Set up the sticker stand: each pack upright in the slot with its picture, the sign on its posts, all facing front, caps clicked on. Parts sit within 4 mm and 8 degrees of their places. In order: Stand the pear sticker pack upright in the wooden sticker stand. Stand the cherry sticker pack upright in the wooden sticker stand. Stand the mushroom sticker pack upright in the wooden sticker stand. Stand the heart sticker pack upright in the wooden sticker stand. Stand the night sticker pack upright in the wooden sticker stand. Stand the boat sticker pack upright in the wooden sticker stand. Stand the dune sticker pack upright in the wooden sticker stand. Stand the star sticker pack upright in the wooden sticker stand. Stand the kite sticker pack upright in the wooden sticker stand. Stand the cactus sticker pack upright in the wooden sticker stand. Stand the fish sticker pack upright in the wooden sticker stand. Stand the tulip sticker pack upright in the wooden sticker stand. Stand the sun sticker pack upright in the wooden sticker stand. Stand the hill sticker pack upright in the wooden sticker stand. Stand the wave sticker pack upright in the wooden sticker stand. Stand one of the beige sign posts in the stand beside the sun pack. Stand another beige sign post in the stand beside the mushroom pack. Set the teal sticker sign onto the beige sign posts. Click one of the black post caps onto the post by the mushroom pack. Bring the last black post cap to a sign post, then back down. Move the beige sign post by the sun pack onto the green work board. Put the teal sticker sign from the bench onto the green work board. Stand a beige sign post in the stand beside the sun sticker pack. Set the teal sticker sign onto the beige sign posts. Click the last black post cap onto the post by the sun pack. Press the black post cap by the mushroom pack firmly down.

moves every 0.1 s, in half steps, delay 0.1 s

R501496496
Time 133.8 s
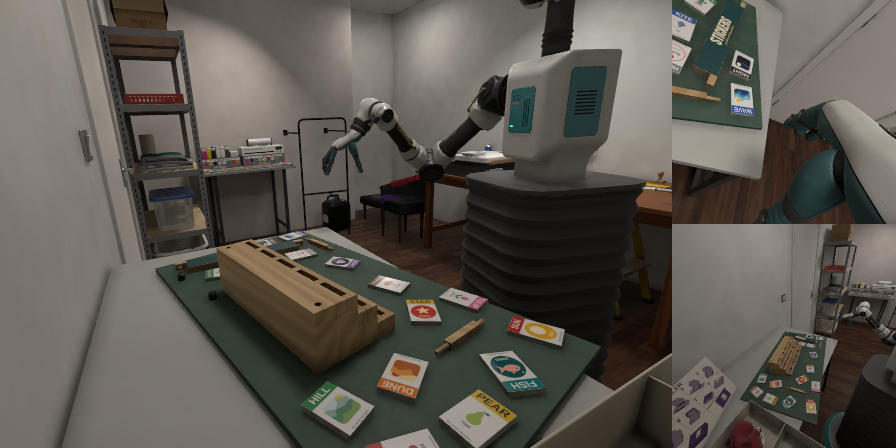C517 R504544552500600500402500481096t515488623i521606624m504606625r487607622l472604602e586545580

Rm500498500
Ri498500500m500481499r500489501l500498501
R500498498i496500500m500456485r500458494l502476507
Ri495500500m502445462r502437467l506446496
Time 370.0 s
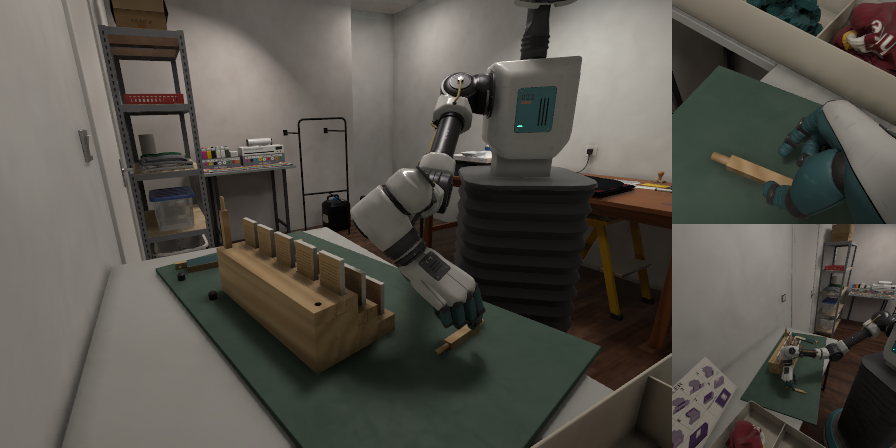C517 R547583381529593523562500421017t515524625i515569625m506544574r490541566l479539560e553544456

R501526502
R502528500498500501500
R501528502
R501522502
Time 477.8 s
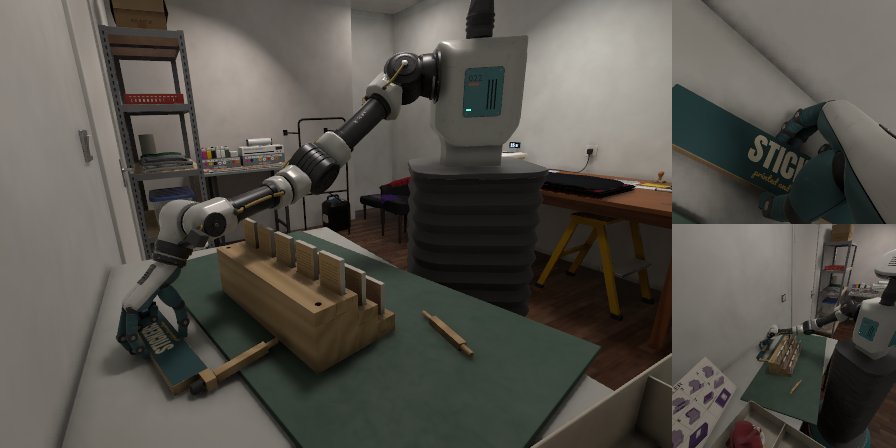C517 R417594387518598492427508433051t515515624i524580625m506580625r490540565l479539559e485529461

Rt503540488i498480497m499482496r500500497l501500497
Rt504541487i498477496m500479495r500500497
Rt503538488i498478496m500480495r500500497l500500498
Rt503534491i499480497m500483496r500500497l500500498
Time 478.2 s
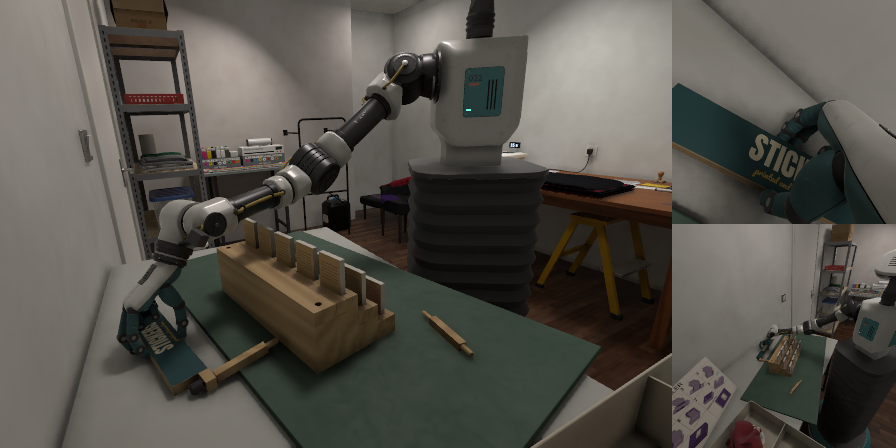C517 R417593388518598492427508433049t515516624i524580625m506580625r490540561l479539555e485529461

Rt502529493i499485498m499486497r500500497l500500498
Rt501522496i499488499m499490498l500501498
R504492501t501518497i499490499m500492499r500501497l500501498
R502490500t501516498i499491499m500493499l500501498
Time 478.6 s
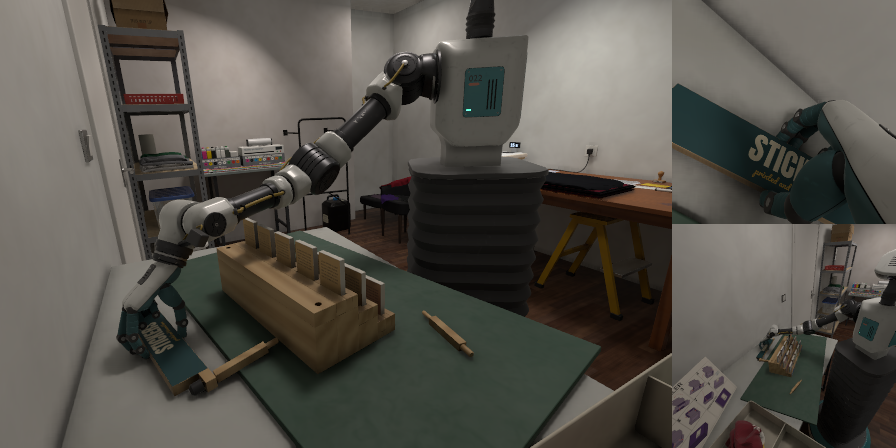C517 R417593387518598492427508433050t515515624i524580626m506580625r490540558l479540553e485529461

R502484500t501515498
R500478500t501520497i499489499m500491498r499501499l500501499
R500472500t502525495i499487498m500488497
R500470500t502528494i499485498m500487497r499502499
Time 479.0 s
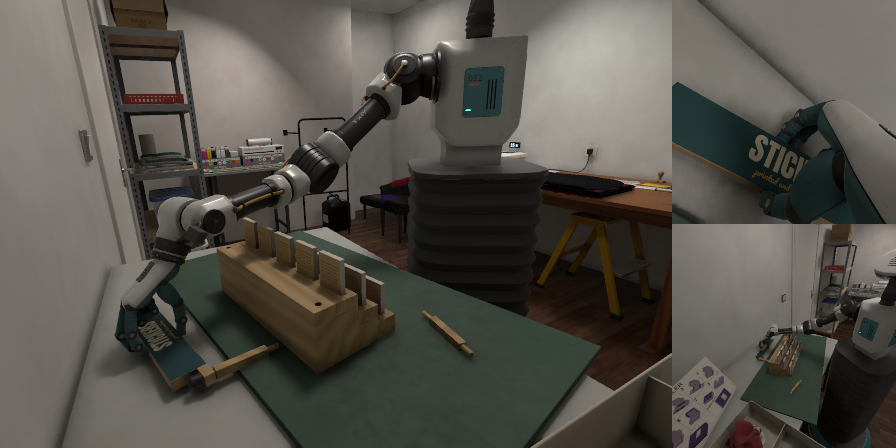C517 R416591387518598492427508433050t515515624i524580626m506580625r490541556l478541551e485528462

R500464500
R500462500
R500460500i499486498
R502460500
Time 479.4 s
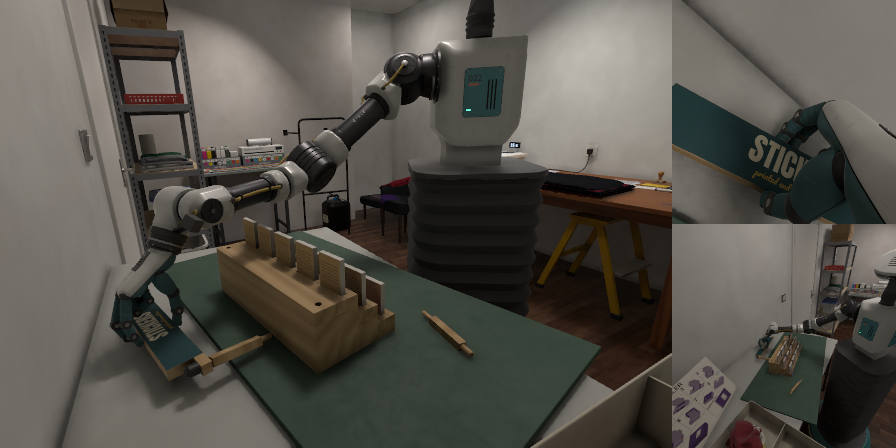C517 R416585387518598492427508433050t515515624i524579626m507580625r490543556l478541551e483528463

R503462503t503526494i498487498m499488497
R503466503
R503474503
R501478502t502525495
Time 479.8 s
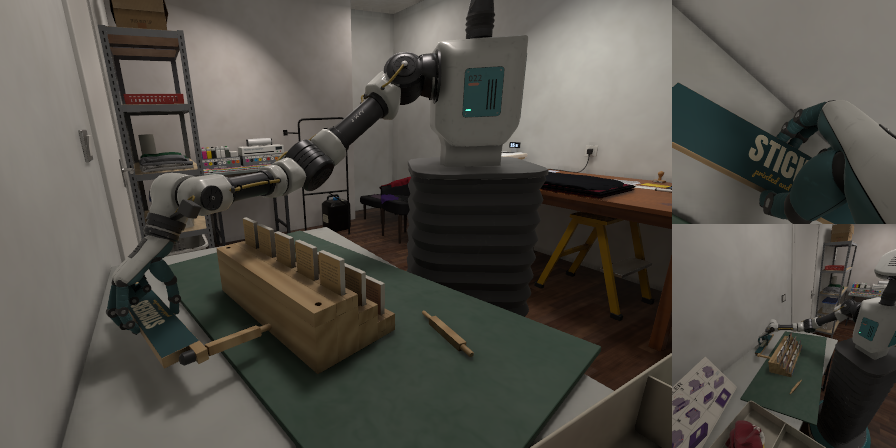C517 R416580387518598492427508433050t516515624i523580626m506580625r490543556l478541551e482527465

R503486503
hold
hold
Rt502523495i500487498m500489497
hold
